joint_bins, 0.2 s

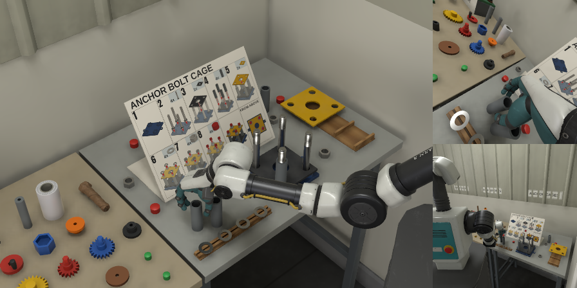R joints 34 -5 56 -11 -54 12, 634 -198 76, 0 1 -100, 99 -13 0, 46, tips 15 16 125, 23 77 125, 6 77 125, -10 41 66, -22 39 60. Torso joints 456. Base. Camera 193 784 1237, 27 -70 -66, -94 -34 -2

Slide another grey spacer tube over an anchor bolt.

128 128 128 128 128 128 59 130 140 128 127 120 128 127 119 128 128 128 128 128 128 128 128 128 128 128
